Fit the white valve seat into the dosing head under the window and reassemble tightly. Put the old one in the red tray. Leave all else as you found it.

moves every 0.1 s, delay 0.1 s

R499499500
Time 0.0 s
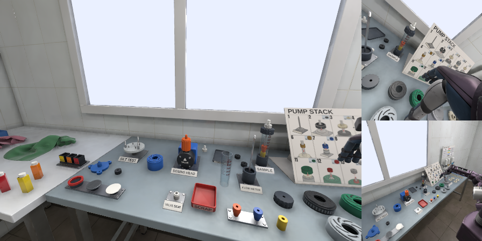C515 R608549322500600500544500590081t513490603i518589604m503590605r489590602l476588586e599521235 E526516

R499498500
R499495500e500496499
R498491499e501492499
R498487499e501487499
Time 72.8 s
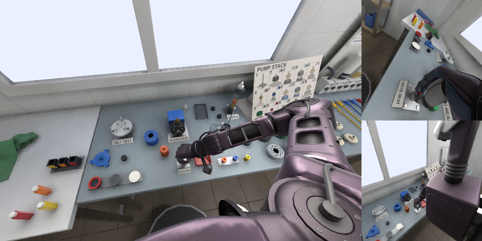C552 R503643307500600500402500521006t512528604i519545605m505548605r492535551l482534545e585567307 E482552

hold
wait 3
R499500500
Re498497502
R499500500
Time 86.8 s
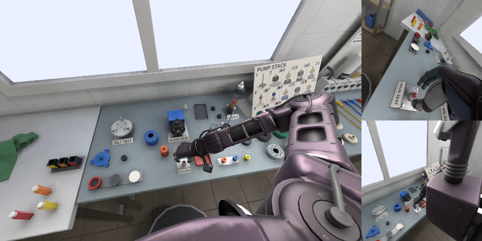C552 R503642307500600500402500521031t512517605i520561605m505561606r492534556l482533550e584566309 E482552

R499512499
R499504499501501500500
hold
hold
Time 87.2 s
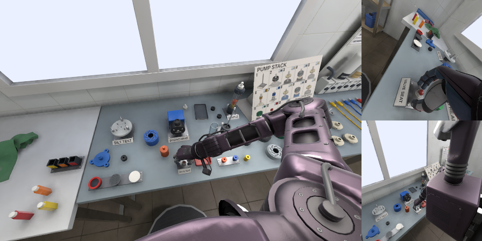C552 R503646307499600500402499522032t512517605i520561605m505561606r492534556l482533550e583568308 E482552

R500500500
Rt500506500i500495500m500494500
hold
Rt500506500i500495500m500494500
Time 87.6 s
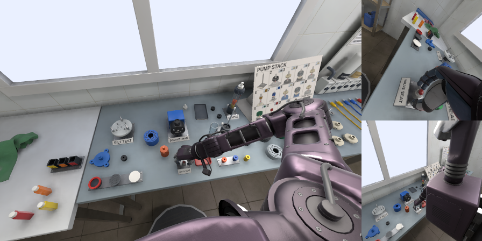C552 R503646307499600500402499522026t512520605i520559605m505558606r492534556l482533550e583568308 E482552

Rt500505500i500495500m500494500
Rt500504500i500495500m501494500
Rt500505500i500495500m501494500
Rt500500499i499495500m500499499
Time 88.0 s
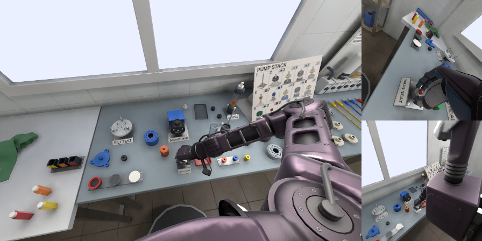C552 R504646307499600501402499522016t512524605i520553605m505552606r492534556l482533550e583568308 E482552

Rt500503499i499498500m500498499
Rt501508498m499495498r500500499
Rt501513497i499497499m500493498r500500497l500500498
R499494499t501512497
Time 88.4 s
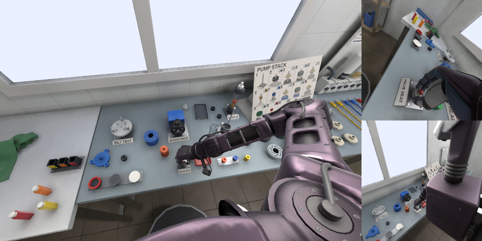C552 R504646307499600501402499522014t513525605i520551606m505551606r492534555l482533549e583568308 E482552

R499484499i500496498l501500498
R499470500r500500498l501501498
R499458500r500500498
R498452503e507467500
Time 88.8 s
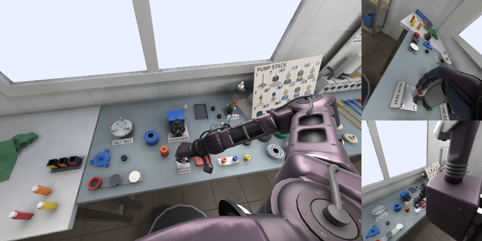C552 R504635307499600501403499522014t513525605i521551605m506551606r492534552l483533547e586561308 E482552

R497454508i499496499m499493497r500500498l500500498e503466501
R496461516t501513497i499495499m499492497r500500498
R495469524t501513496m499492496r500500498l500500498
R493478533r500501498e495482504
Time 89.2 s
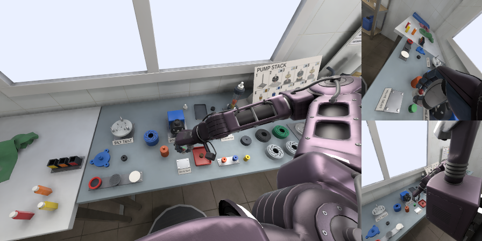C552 R503621312499600501403499522013t513525605i521551605m505551606r492534550l482533545e587551308 E482552

R492486541t501513496l500501499e488487508
R490492547l500501499e483487512
R490497551i498494498r499501499e480489514
R490500551t500513496l500501499e479496514
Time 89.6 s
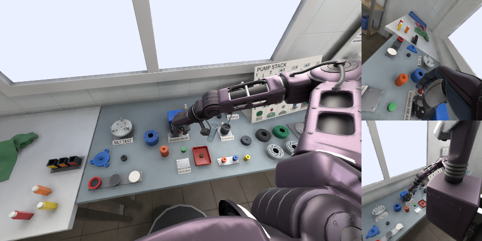C552 R500615330500600500402499522013t513525605i521551605m505551606r492535548l482534543e582544311 E482552

R490501548
R492505539
R495512526
R497513513
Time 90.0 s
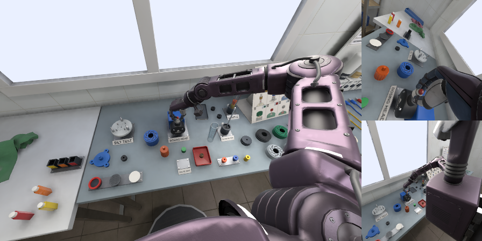C552 R496617348500600500402500522013t512525605i520551605m505551606r491535548l482535543e574545317 E482552

R498508504
hold
hold
R500499498
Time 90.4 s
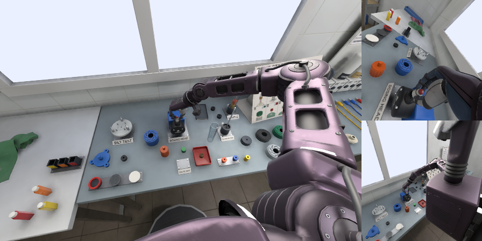C552 R496620350499600500402499522013t512525605i520551605m505551606r491535548l482535543e572548318 E482552

hold
hold
R500499498
R500499497
hold
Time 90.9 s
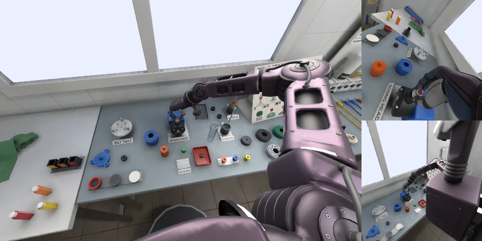C552 R496620350499600501402499522013t512525605i520551605m505551606r491535548l482535543e572548318 E482552

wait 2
R499500499
R498501500499500499500
R498502500
R498503500
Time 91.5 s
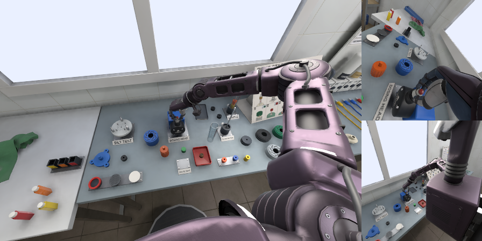C552 R496620350500600500402500522013t512525605i520551605m505551606r491535548l482535543e572548318 E482552

R499504499
R499505499
R500505499
R499505499
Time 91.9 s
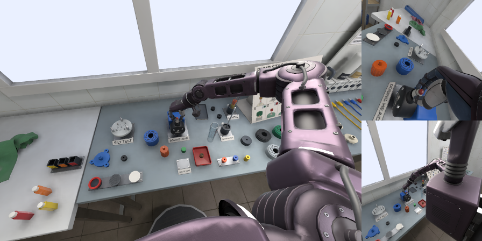C552 R496622350500600499402500522013t512525605i520551605m505551606r491535548l482535543e571549319 E482552

R499504499t499513496m500493497r500501499
hold
hold
Rt500510498i500496499m500494498
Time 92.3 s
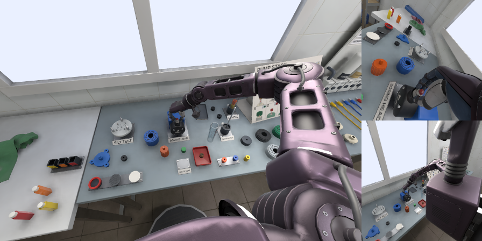C552 R496623350500600500402500522013t511525605i520551605m505551606r491536547l482535543e570550319 E482552

Rt500503499i500499499m500498499
Rt500499500i500501500m500501500
Rt501497500i499504500m500503500
Rt501495500i500505500m500505500
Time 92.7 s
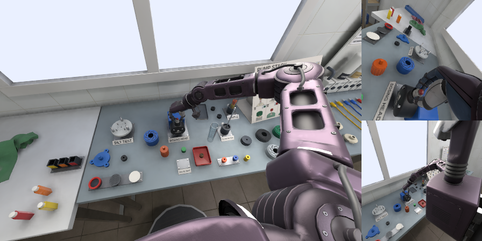C552 R496623350500600500402500522016t511523605i520552605m506552606r491536547l482535543e571550319 E482552

Rt501489499i500511500m500513499r500499504l500499503
Rt500493499m500510499r500499503
Rt500497500m500506500r500498506l501498505
Rm500501500r500500503l500500503
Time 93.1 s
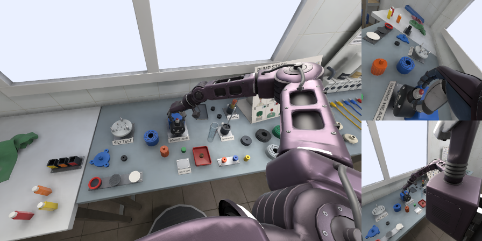C552 R496624350500600500402500522036t512515604i520562605m506564605r491535550l482534545e570550319 E482552

Rr500500503l500500502
Rm500499500l500500501
Rr500499502l500500501
Rr500500501
Rr500500501l500500501
R500498498r500500501
R500488498
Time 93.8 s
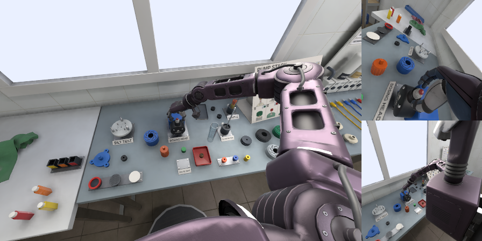C552 R496624350500600500402500522035t512515605i520563605m506563605r491534555l481534549e570550319 E482552

R500477497e505486497
R501475491
R504481481
R508491468l501499500
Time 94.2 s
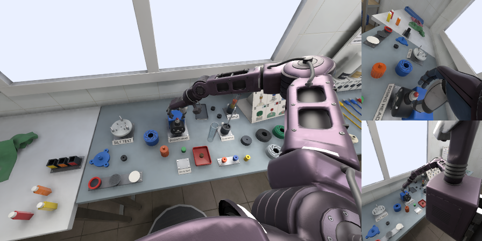C552 R496616349500600500402500522035t512515605i520563605m506563605r491534555l481534549e572545318 E482552

R511500459e523501486
R511507457500499500500e523508486
R509513462l500500501
R507522469
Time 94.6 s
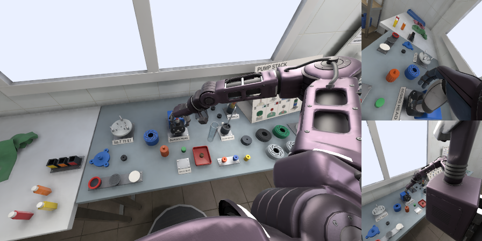C552 R501616333500600500402500522035t512515605i520563605m506563605r492534555l482533549e582546312 E482552

R505531476
R503540484
R502545490
R501543495
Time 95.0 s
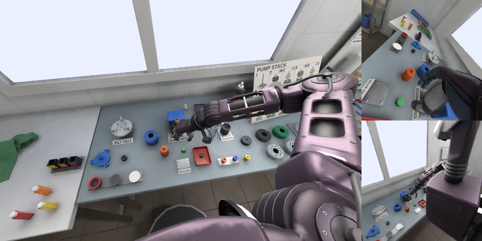C552 R503630324500600500402500522035t512515605i520563605m506563605r491534555l482533550e583555311 E482552

R500535498
R499520499
R499507499
hold
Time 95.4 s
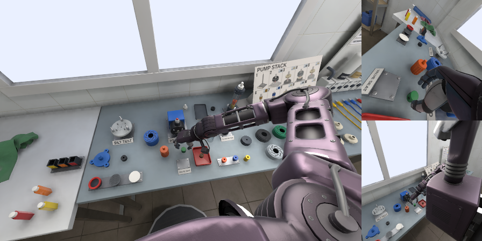C552 R503642323500600500402500521035t512515605i520563605m506563605r491534555l482533550e581562311 E482552

hold
hold
R499500500
R499500501
hold
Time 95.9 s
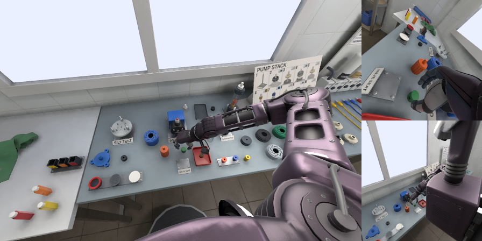C552 R503642324500600500402500521035t512515605i520563605m506563605r491534555l482533550e581562311 E482552

hold
hold
R499506499
R499513499
R499516498
